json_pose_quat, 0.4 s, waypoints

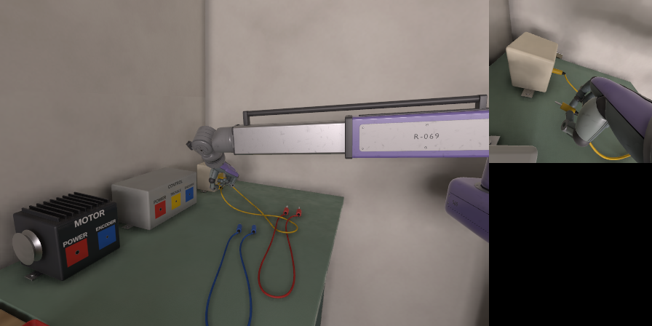R 762 -274 37, 21 -14 -97, -57 -82 0, 0, tips 18 36 104, 19 57 104, 7 32 72, -8 28 65, -17 31 57. Base. Camera 541 627 348, 14 -96 -22, -99 -16 3
{"arm": {"position": [0.762, -0.274, 0.037], "rotation": [0.038, 0.946, -0.299, 0.122], "gripper": 0.000, "thumb": [0.018, 0.036, 0.104], "index": [0.019, 0.057, 0.104], "middle": [0.007, 0.032, 0.072], "ring": [-0.008, 0.028, 0.065], "little": [-0.017, 0.031, 0.057]}, "base": [0.000, 0.000, 0.000]}

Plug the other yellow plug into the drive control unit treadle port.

{"arm": {"position": [0.753, -0.181, 0.079], "rotation": [0.027, 0.970, -0.208, 0.125], "thumb": [0.020, 0.048, 0.097], "index": [0.022, 0.046, 0.096], "middle": [0.007, 0.032, 0.070], "ring": [-0.008, 0.029, 0.063], "little": [-0.016, 0.031, 0.057]}}
